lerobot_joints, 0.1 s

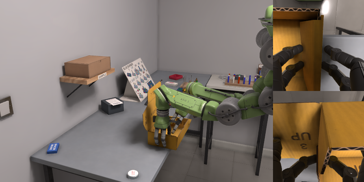R joints -14 -13 29 90 24 -97 -46, 522 -116 881, 43 0 -90, 1 100 0, 126, tips 20 -80 145, 18 77 144, -18 6 138, -18 -8 139. L joints -10 -4 53 51 44 -124 -37, 520 117 891, 0 0 -100, 2 100 0, 39, tips 18 18 147, 18 -37 147, -18 -37 146, -18 12 147. Torso joints 790. Base. Camera 193 1173 1525, 38 -87 -31, -92 -40 -2
{"right_j1.pos": -13.8, "right_j2.pos": -13.1, "right_j3.pos": 28.6, "right_j4.pos": 90.2, "right_j5.pos": 23.7, "right_j6.pos": -97.5, "right_j7.pos": -46.1, "right_grip.pos": 100, "right_thumb_x.pos": 20.0, "right_thumb_y.pos": -79.8, "right_thumb_z.pos": 145.4, "right_index_x.pos": 18.4, "right_index_y.pos": 76.6, "right_index_z.pos": 144.4, "right_middle_x.pos": -18.4, "right_middle_y.pos": 6.4, "right_middle_z.pos": 138.3, "right_ring_x.pos": -18.4, "right_ring_y.pos": -7.6, "right_ring_z.pos": 138.6, "left_j1.pos": -10.2, "left_j2.pos": -3.6, "left_j3.pos": 52.8, "left_j4.pos": 50.6, "left_j5.pos": 43.7, "left_j6.pos": -124.2, "left_j7.pos": -37.5, "left_grip.pos": 31, "left_thumb_x.pos": 18.5, "left_thumb_y.pos": 18.0, "left_thumb_z.pos": 146.6, "left_index_x.pos": 18.4, "left_index_y.pos": -36.9, "left_index_z.pos": 146.7, "left_middle_x.pos": -18.4, "left_middle_y.pos": -37.2, "left_middle_z.pos": 146.4, "left_ring_x.pos": -18.4, "left_ring_y.pos": 11.7, "left_ring_z.pos": 146.7, "t1.pos": 789.9, "forward.pos": 0.0, "left.pos": 0.0, "turn_left.pos": 0.0}

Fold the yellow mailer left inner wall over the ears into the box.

{"right_j1.pos": -13.8, "right_j2.pos": -13.1, "right_j3.pos": 27.4, "right_j4.pos": 89.2, "right_j5.pos": 23.2, "right_j6.pos": -95.7, "right_j7.pos": -46.7, "right_grip.pos": 99, "right_thumb_x.pos": 23.5, "right_thumb_y.pos": -71.2, "right_thumb_z.pos": 149.6, "right_index_x.pos": 18.4, "right_index_y.pos": 72.2, "right_index_z.pos": 146.3, "right_middle_x.pos": -18.4, "right_middle_y.pos": -4.7, "right_middle_z.pos": 132.9, "right_ring_x.pos": -18.4, "right_ring_y.pos": 2.7, "right_ring_z.pos": 134.0, "left_j1.pos": -10.2, "left_j2.pos": -3.3, "left_j3.pos": 52.5, "left_j4.pos": 50.5, "left_j5.pos": 43.4, "left_j6.pos": -123.9, "left_j7.pos": -37.7, "left_grip.pos": 30, "left_thumb_x.pos": 18.0, "left_thumb_y.pos": 18.2, "left_thumb_z.pos": 146.6, "left_index_x.pos": 18.4, "left_index_y.pos": -36.2, "left_index_z.pos": 146.8, "left_middle_x.pos": -18.4, "left_middle_y.pos": -36.5, "left_middle_z.pos": 146.5, "left_ring_x.pos": -18.4, "left_ring_y.pos": 6.7, "left_ring_z.pos": 146.7, "t1.pos": 789.0, "forward.pos": 0.0, "left.pos": 0.0, "turn_left.pos": 0.0}
